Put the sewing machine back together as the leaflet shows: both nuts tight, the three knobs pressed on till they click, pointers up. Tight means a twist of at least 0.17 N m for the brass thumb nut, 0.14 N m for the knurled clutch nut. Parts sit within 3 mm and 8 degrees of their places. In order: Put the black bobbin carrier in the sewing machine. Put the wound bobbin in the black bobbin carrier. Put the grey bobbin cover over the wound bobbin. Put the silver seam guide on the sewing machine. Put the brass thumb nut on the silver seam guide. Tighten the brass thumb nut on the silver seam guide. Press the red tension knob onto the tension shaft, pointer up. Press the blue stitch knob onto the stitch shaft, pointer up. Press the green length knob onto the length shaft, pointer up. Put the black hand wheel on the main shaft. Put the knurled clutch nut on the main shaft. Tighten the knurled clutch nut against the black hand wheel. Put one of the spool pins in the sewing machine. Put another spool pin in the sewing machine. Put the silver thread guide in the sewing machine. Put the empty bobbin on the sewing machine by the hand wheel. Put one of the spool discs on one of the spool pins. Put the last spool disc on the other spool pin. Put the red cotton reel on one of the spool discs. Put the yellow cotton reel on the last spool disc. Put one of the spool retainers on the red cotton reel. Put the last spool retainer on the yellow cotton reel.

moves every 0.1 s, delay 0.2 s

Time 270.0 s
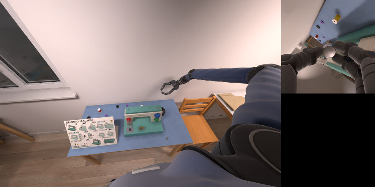C546 R565681437415552491545561435020t500478676i515521678m485520678e656569345 E480545

R522509483531485517500
R516509481525490514500
R512509479521493513500
R510509478519494513500
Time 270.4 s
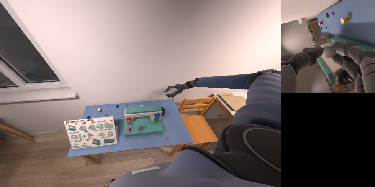C546 R574685431407535490537591480020t500478676i515521678m485520678e658575340 E480545

R508509476516495511500e501527490
R506510473513497510500e500526491
R505510472511498510500e500530489
R505511469510498510500e500534487
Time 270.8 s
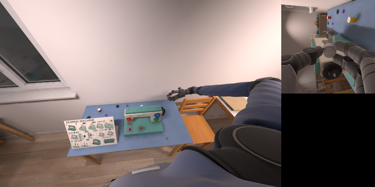C546 R579689421403523489523597506020t500478676i515521678m485520678e660583336 E480545

R503511465507499509500e499536485
R500512461503500509500e499537484
R497513458501500509500e498540482
R493513456500500509500e498539480
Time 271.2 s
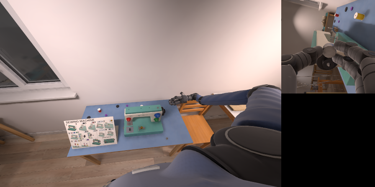C546 R581694407401512489510598518020t500478676i515521678m485520678e661592331 E480545

R488513455499500508500
R484509465499500506500
R483504478499500504500
R487501489
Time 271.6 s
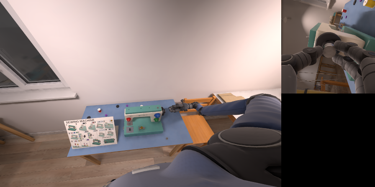C546 R578700390401502490500598518020t500478676i515521678m485520678e662601325 E480545

R493499496
hold
hold
R492498498
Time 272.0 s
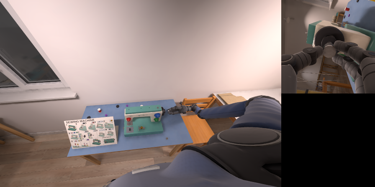C546 R575701388401501489499598517020t500478676i515521678m485520678e662602325 E480545

R485498497500501499500
R486497498
R492497498
R495498497
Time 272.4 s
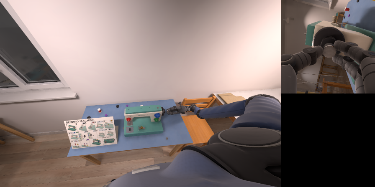C546 R571701388400501490499598517020t500478676i515521678m485520678e662600326 E480545

R495498498
R494498499
R494497499
R496497498
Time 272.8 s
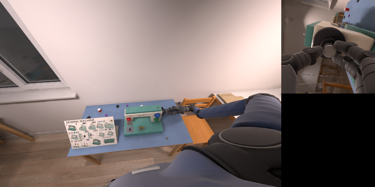C546 R569701387400501490499599517020t500478676i515521678m485520678e661600327 E480545

R498498498
hold
hold
R499498499491500499500i500492498m500492498
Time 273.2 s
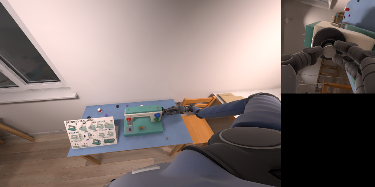C546 R568701387400501490500599517020t500479676i515521678m485520678e661599327 E480545

R498498499479500498500t500509497i500492497m500492497
R498497499464501496500m500491497
R499497499452501495500i500492497
R500497500447501494500m500492497
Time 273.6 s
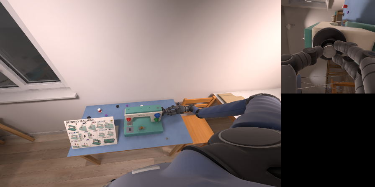C546 R568701387400501490502599487019t500479676i515520678m485520678e663600325 E480545

R500498500446500494500
R500498500447500495500
R500498500446501494500
R500497499446501494500
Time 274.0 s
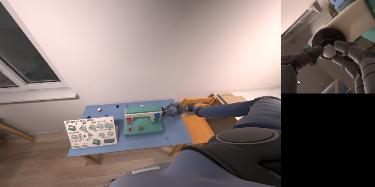C546 R568701388401501490509559420019t500479676i515521678m485520678e665601321 E480545

R500497499446501494500
R500498499446500495500
R500498499447500495500
R500498499446501494500
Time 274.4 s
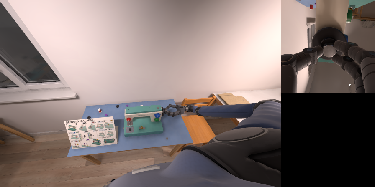C546 R568701388400501490509481402019t500478677i515521678m485519677e667602316 E480545

R500498499446501494500
R500498499446500495500
R500498499446500495500m500495499
R500498499446500494500
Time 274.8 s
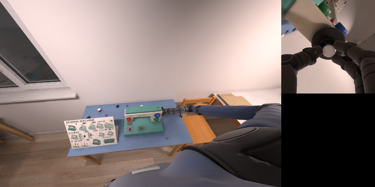C546 R568702388400501490504416447019t500477677i515520677m485518677e668605312 E480545

R500498499446500494500e499506496
R500498499447501495500
R500498498446501495500
R500497498446500495500
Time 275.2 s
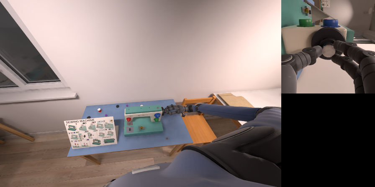C546 R568702388400501491496403525019t500477677i515519677m485517677e668608309 E480545

R500497499446500495500
R501497499446500495500
R502497498448500495500
R502497499457500496500
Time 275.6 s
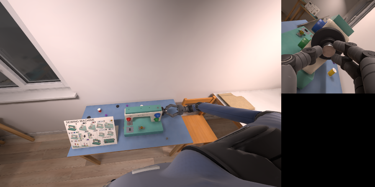C546 R568702387400501491491452587019t500477677i515519677m485518678e667613306 E480545

R502497499469500497500t500512496i500494498m500495498
R502497499484500498500
R502497499495500499500
hold
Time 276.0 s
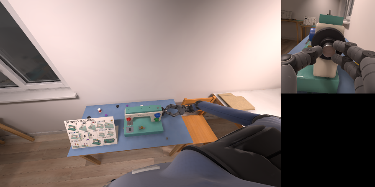C546 R569701387400502491491499600019t500478677i515520678m485519678e666617304 E480545

hold
R500498500502500501500t500508498i500495499m500495498
R499498500503500501500t500503499i500498499m500498499
R498498500503500500500t500499500i500501500m500501500
R498498499504500500500t500498500i500503500m500502500
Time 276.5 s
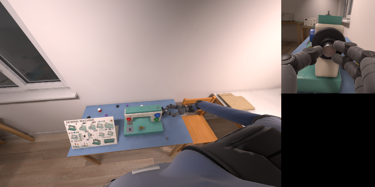C546 R569701387400501491491499600019t500478677i515520678m485519678e666617304 E480545

R497498499509500501500t500497499i500504500m500504500
R497498499517500502500t500496499i500505500m500505500
R498499499532500503500t500493499i500507500m500508500
R499499499547500504500t500494500
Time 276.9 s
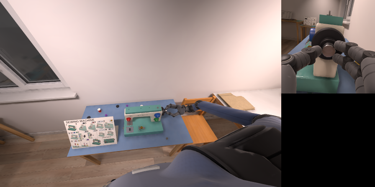C546 R568701388400501490490489599026t500474677i515523678m485522678e666616305 E480545

R499499499554499505500t500497500e502484511
R499498499554499505500
R499498500554500505500t500501500
R499499499554500505500
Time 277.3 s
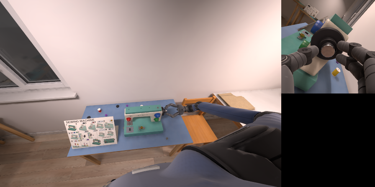C546 R568702388401501490492428569038t500469676i515529678m485529678e667610309 E480545

R500498499555500505500
R500497500555500506500
R499498499554500506500
R499498499554500505500
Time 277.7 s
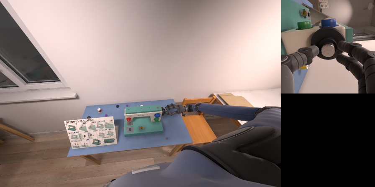C546 R568701388401502490499400494037t500469676i515529678m485529678e668606312 E480545

R499497499554500505500
R499497499554500506500
R499498499554500506500
R499498499554500505500
